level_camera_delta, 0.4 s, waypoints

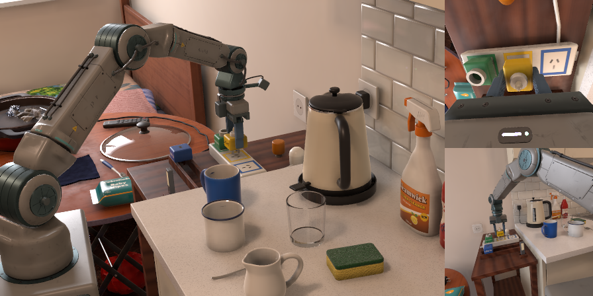R -22 753 1813, 0 100 1, 36 1 -93, 45. Camera 814, -3 39 92, 100 7 0

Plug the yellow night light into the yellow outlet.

R500503500500500500490
